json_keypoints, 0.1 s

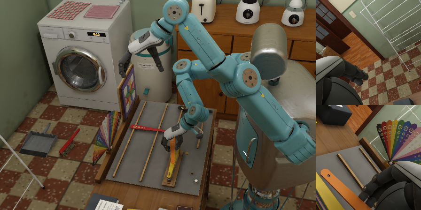R 423 -104 106, 3 -3 -100, 99 -11 3, 18, tips 15 29 124, 24 62 125, 7 62 126. L 534 51 636, 0 0 -100, -100 0 0, 96, tips 15 12 123, 21 -106 124, 4 -106 125. Base. Camera 574 944 1225, -7 -77 -63, -99 12 -4
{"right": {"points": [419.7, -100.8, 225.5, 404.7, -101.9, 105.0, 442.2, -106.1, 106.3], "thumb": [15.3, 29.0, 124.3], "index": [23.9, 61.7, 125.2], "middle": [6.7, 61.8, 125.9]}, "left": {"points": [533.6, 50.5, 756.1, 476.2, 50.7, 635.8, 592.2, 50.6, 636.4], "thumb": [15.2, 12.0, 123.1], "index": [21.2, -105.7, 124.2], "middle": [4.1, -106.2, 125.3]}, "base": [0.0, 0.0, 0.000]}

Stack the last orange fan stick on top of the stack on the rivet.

{"right": {"points": [422.2, -69.6, 223.0, 415.1, -71.4, 102.7, 436.8, -78.5, 103.7], "thumb": [15.3, 34.7, 122.9], "index": [23.6, 60.2, 124.6], "middle": [6.5, 58.3, 124.7]}, "left": {"points": [533.6, 50.8, 756.2, 476.1, 51.0, 635.9, 592.1, 50.9, 636.5]}, "base": [-0.1, 0.0, 0.000]}
